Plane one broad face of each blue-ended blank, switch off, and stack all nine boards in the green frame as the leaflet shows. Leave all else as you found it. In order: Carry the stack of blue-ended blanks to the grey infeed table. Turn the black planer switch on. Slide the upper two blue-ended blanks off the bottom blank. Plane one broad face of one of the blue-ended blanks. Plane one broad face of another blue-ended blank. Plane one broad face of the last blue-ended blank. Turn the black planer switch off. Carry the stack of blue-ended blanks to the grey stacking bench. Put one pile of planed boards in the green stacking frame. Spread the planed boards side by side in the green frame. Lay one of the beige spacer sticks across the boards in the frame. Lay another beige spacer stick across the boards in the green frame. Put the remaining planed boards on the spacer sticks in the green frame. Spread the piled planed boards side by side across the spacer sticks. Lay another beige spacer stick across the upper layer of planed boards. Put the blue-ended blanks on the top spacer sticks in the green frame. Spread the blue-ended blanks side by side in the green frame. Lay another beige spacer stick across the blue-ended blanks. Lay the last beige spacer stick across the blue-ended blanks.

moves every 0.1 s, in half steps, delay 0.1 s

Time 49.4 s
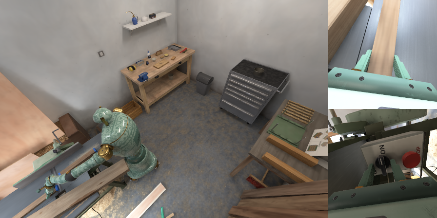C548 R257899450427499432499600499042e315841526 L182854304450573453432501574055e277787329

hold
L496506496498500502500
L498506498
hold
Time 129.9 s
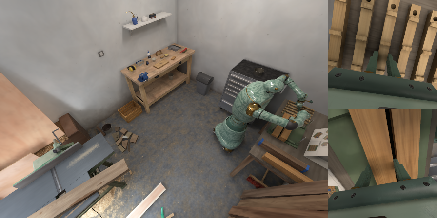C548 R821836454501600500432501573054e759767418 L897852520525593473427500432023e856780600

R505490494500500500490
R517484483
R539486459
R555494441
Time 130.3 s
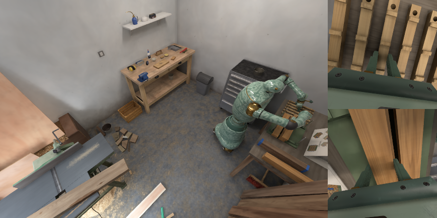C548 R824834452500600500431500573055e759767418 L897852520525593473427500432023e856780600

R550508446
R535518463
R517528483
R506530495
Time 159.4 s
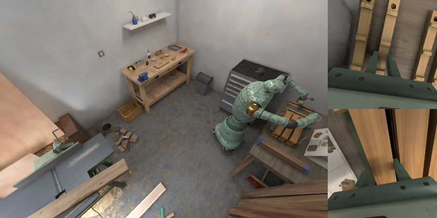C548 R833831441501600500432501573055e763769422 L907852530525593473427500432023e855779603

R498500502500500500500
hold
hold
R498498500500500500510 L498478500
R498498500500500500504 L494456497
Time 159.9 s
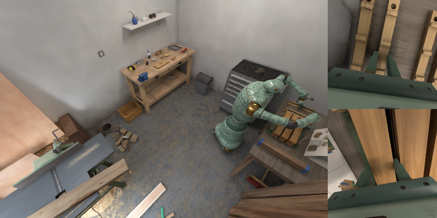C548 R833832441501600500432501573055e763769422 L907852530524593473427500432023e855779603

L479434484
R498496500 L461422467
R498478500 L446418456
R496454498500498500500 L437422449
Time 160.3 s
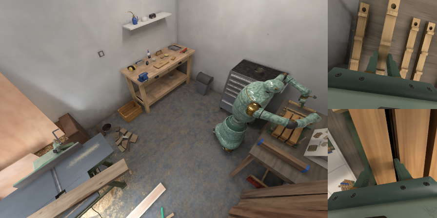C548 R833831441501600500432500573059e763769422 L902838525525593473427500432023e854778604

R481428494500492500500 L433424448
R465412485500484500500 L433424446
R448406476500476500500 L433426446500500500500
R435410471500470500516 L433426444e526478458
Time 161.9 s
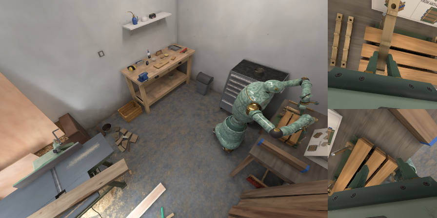C548 R781805418501600500400501490075e714762397 L842804471526593474427501431023e867757551

R415544463500460500500 L415502425
R417548463500458500500 L417500425
R417550465498458502500 L417500425
R417552467498460502500 L417502425
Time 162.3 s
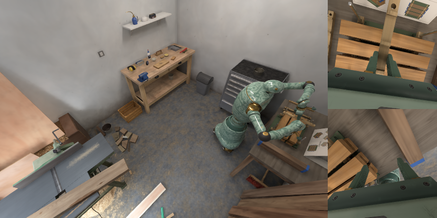C548 R761815409501600500409501458075e691775396 L822805454526593474427501431023e857751522

R417552465500460500500 L417502425
R421550467500460500500 L417502425
R435538473500468500500 L419502425
R454526482500478502500 L424502428
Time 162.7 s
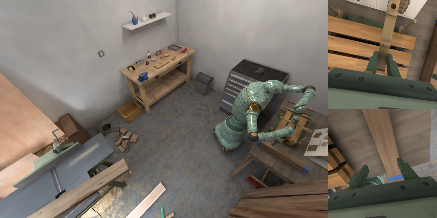C548 R746826402501600500424501436075e673781401 L805806438526593474427502431023e843749504

R477514490500488502500 L439502443
L459500461
L480498480
hold
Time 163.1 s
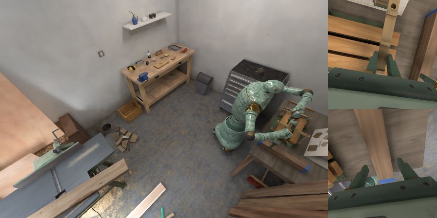C548 R743828401500600500427500432075e670781402 L795806429526593474427501431023e833750495

R500498502
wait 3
L500500502
R502500500
hold
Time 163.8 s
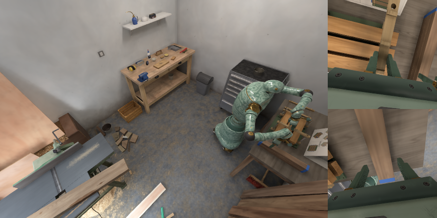C548 R743827401500600500427500432075e670781402 L795807429526593473427501431023e833750495

hold
hold
L502508500
L504518500
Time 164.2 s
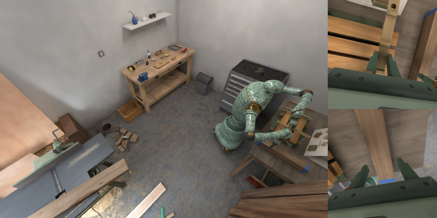C548 R743828401500600500427500432075e671781402 L795807429526593473427501431023e833751495

L502524500
L500526502
L498538502
L500550500
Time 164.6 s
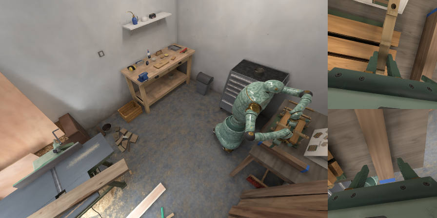C548 R743828401500600500427500432075e671781402 L796813429526593473427501432023e834755494

L500558500
L500558502
L500548502
L498536502
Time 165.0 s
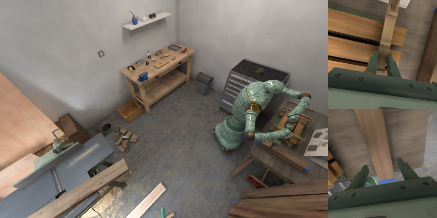C548 R743828401500600500427500432075e671781402 L796824429526593473427501431023e835760493

L498520502
L500512502
hold
L500500500
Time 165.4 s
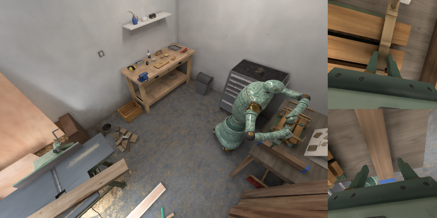C548 R743828401500600500427500432075e671781402 L796828429526593473427501432023e835764492

hold
hold
hold
L500500500500500500523
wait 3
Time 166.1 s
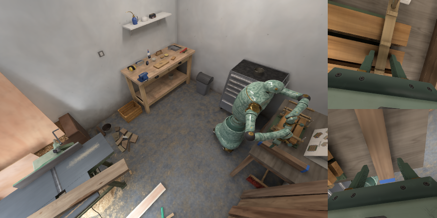C548 R743828401500600500427500432075e671781402 L796829429526593473427501432046e835764492

L498496502
L500478502
L500456502
L502426500
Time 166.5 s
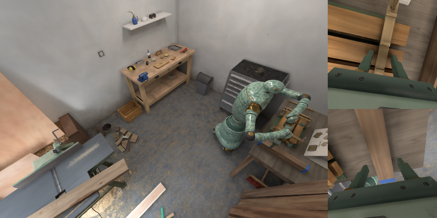C548 R743828401500600500427500432075e671781402 L796824429526593473427501432046e835761493

L502406502
L513404513
L528420528
L552450548
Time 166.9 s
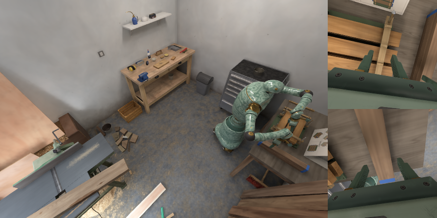C548 R743828401500600500427500432075e671781402 L798808430526593473427501431046e835753496

L572474564
L583492573
L585498577
L585502577
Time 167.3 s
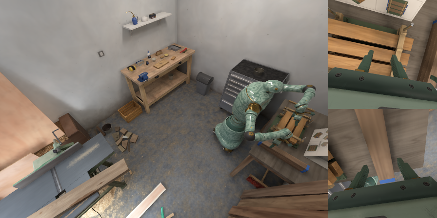C548 R743828401500600500427500432075e671781402 L815803445526593473427500432046e851749514

L585502577
L585504575
L585504577
L585504577
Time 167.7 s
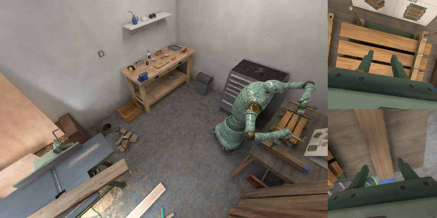C548 R743828401500600500427500432075e671781402 L832803461525593473427500432046e863753534

L585504577
L585504575
L585504575
L583510575
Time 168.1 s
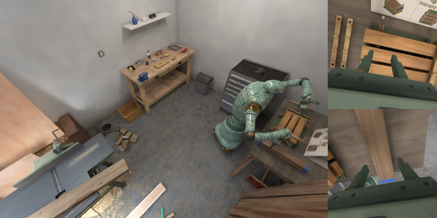C548 R743828401500600500427500432075e671781402 L850804476525593473427500432046e868760557

L581522573
L574542568
L565560561
L557576551
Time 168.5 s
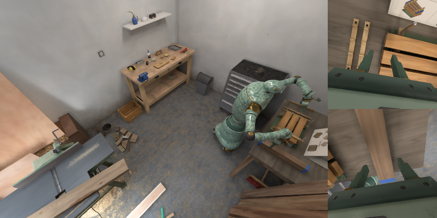C548 R743828401500600500427500432075e671781402 L865812490524593473427500432046e867769576

L550586546
L546592542
L541588539
L533570531
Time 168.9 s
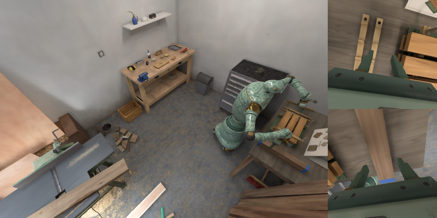C548 R743828401500600500427500432075e671781402 L875831499524593474427500432046e864778587

L522546522
L511522511
L502508504
hold
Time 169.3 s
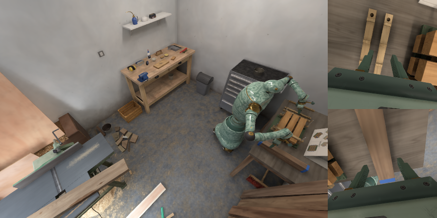C548 R743828401500600500427500432075e671781402 L878837502525593473427500432046e863779590

hold
hold
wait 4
L498514500
L498532500e501500494
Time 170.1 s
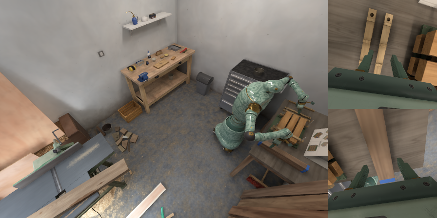C548 R743828401500600500427500432075e671781402 L878837502525593473427500432046e863780590

L498550500
L500556500
L498550500
L500534500
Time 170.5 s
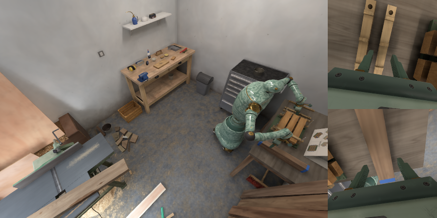C548 R743828401500600500427500432075e671781402 L878849502525593474427500432046e863782588

L498520500
L498512502
hold
hold
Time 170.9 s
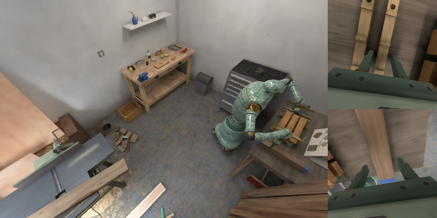C548 R743828401500600500427500432075e671781402 L878852502525593473427500432046e863783588

hold
L500498500500500500460
L500498500500500500460
L500500500500500500460
L500500500500500500490
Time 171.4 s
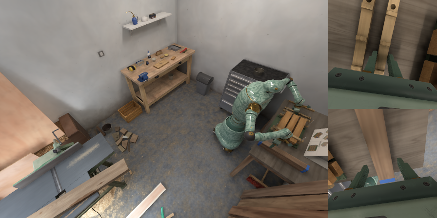C548 R743828401500600500427500432075e671781402 L878852502525593474427500432023e863783588

L500488500500500500490
L498470500500500500490
L492442495
L479416488
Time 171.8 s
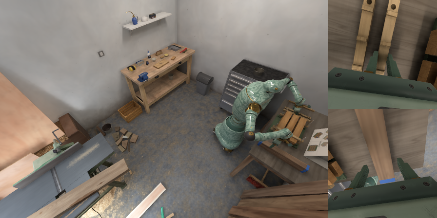C548 R743828401500600500427500432075e671781402 L878850502525593473427500432023e863782588

L468400479
L461396471
L457396470
L457398470
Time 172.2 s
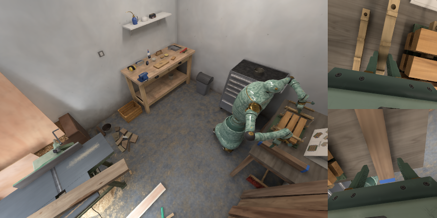C548 R743828401500600500427500432075e671781402 L872831498525593473427500432023e864777586

L453402464e514450449
L446412456
L435432445
L424462434
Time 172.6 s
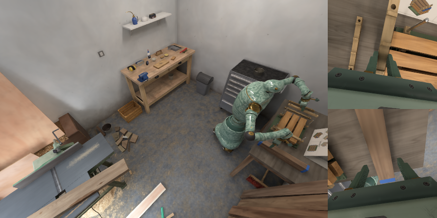C548 R743827401500600500427500432075e671781402 L862810490525593474427500432023e867768575

L428486436
L444500451
L465504471
L485504489
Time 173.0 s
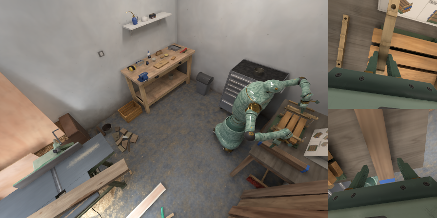C548 R743828401500600500427500432075e671781402 L848806477525593474427501432023e868760555

hold
hold
hold
R509506491 L500508500
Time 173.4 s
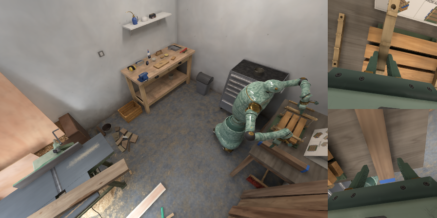C548 R743828401500600500427500432075e671781402 L847807476525593474427500432023e868761555

R520516478 L502518500
R539530459 L502524500
R553540443 L502526502
R559552439498500498500 L500536502
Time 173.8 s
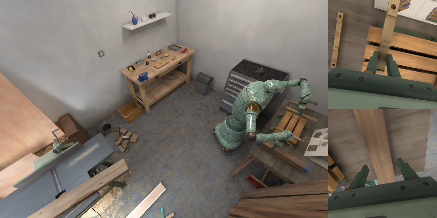C548 R747831396500600500427500432075e675783401 L847810476525593474427500432023e869763555

R557556441 L498550502
R546556452 L498558500
R533552465 L500558500
R520542478 L500548502
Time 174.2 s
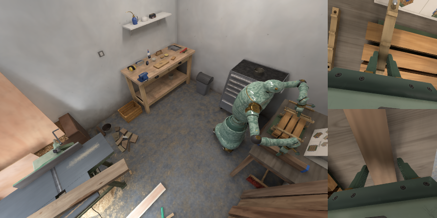C548 R760843384500600500427500432075e689791398 L847821476525593474427501432023e870770554

R513528487 L500532502
R507518493 L498520502
R504510496 L498512502
hold
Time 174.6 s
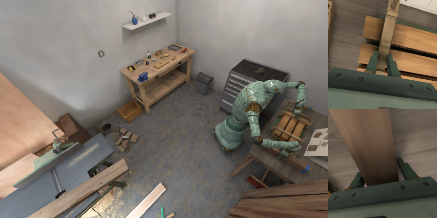C548 R762849381501600500427500432075e691794398 L847828476525593474427500432023e870774555

hold
hold
R500500502500500500460
R500500502500500500460
R498500500500500500460
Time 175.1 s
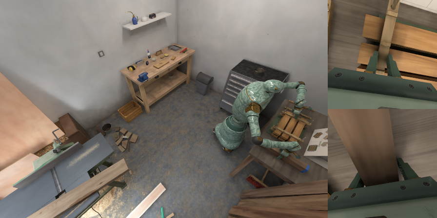C548 R762850381501600499427500432054e691794398 L847828476525593474427500432023e870774555

R498498500500500500490
R498498500500500500490
R498498500500500500490
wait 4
R498478502 L500498500500500500523
R494452505
R489414513
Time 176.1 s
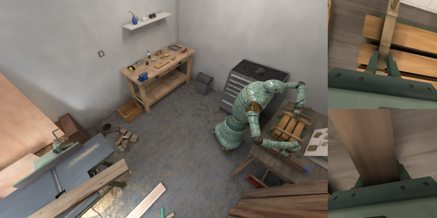C548 R762848381501600500427500432055e690793398 L847828476525593474427501432043e870774555

R484382523 L498496504
R485372531498504498500 L498480504
R489378535500512498500 L498458502
R495390541500522498500 L500428502
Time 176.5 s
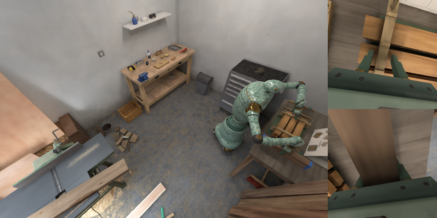C548 R758827386500600500425500434055e687782397 L847826476525593474427500432046e870771555

R502398548500532498500 L502406504
R513406561498538500500 L511406513
R524416570498538500500 L524420524
R532438571498536500500 L548454544
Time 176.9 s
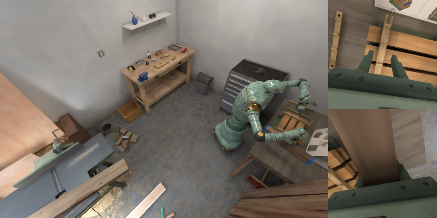C548 R759811394501600500412500452055e688773396 L848810477525593474427500432046e869763557

R536458567500536498500 L567484560
R542474567502536498500 L576512572
R548482568502538500500 L579526574
R553490574500538500500 L578536572
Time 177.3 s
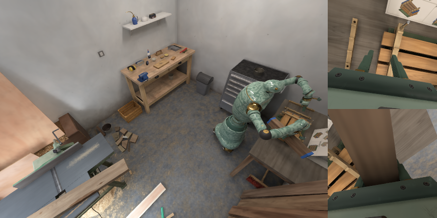C548 R766803408501600499402501478055e696765396 L860805488524593474427500432046e868765572

R557492579500536500500 L576540570
R559492583500536498500 L576542570
R559492581500536498500 L574542570
R559492581500538500500 L574542570
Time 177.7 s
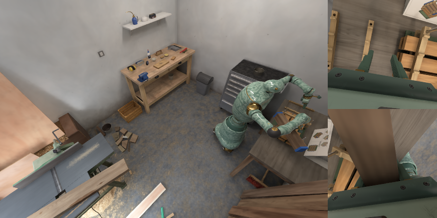C548 R777803424500600499400500507055e710758397 L877813502524593473427499432046e863773590

R561492583502538500500 L574542570
R561492583502536498500 L574542570
R559494581500536498500 L574542568
R559494581500536498500 L574542568
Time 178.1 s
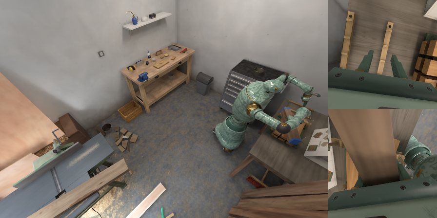C548 R791804442500600499408500539055e732749405 L895824518524593473427499432046e855776603

R559492581500538498500 L576542570
R559492581502538498500 L574542568
R557492577502536498500 L570540564
R548492564502528498500 L557532551
